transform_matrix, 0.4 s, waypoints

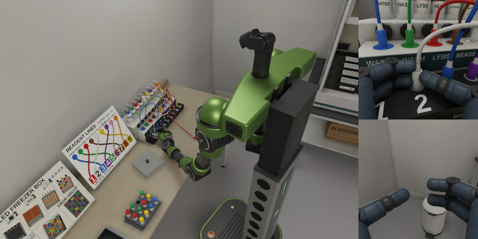R 325 -638 931, 53 -84 -6, -84 -54 8, 22, tips 0 -20 130, 12 19 131, -12 19 131. L 724 16 855, 100 -3 -5, -3 -100 -7, 3, tips 0 9 124, 12 -10 130, -12 -12 130. Base. Camera -358 845 2121, 53 -53 -67, -75 -66 -7
right matrix: 0.098 -0.841 0.533 0.325 -0.012 -0.536 -0.844 -0.638 0.995 0.076 -0.062 0.931; gripper: 0.022; thumb: 0.000 -0.020 0.130; index: 0.012 0.019 0.131; middle: -0.012 0.019 0.131
left matrix: 0.047 -0.031 0.998 0.724 -0.074 -0.997 -0.028 0.016 0.996 -0.072 -0.049 0.855; gripper: 0.003; thumb: 0.000 0.009 0.124; index: 0.012 -0.010 0.130; middle: -0.012 -0.012 0.130
base: 0.000 0.000 0.000

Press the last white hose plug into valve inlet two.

right matrix: 0.098 -0.840 0.533 0.328 -0.012 -0.537 -0.844 -0.638 0.995 0.076 -0.062 0.930; gripper: 0.023; index: 0.012 0.019 0.130
left matrix: 0.063 -0.030 0.998 0.722 -0.075 -0.997 -0.026 0.018 0.995 -0.073 -0.065 0.855; gripper: 0.000; thumb: 0.000 -0.007 0.113; index: 0.012 0.007 0.119; middle: -0.012 0.007 0.119
base: 0.000 -0.001 0.000
